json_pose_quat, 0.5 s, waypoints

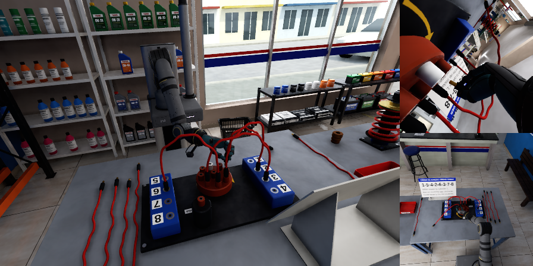R 651 144 140, 99 9 -10, -9 100 0, 10, tips 13 27 104, 20 48 106, 3 51 105. Base. Camera 1152 -55 531, -86 19 -48, 24 97 -5
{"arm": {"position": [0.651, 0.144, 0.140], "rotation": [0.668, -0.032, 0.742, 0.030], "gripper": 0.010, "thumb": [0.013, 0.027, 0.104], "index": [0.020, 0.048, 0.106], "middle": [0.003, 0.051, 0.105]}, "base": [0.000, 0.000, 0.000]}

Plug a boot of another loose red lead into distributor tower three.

{"arm": {"position": [0.652, 0.143, 0.139], "rotation": [0.668, -0.032, 0.743, 0.029], "gripper": 0.000, "thumb": [0.017, 0.044, 0.098], "index": [0.017, 0.038, 0.102], "middle": [0.003, 0.046, 0.103]}, "base": [-0.001, -0.001, 0.000]}
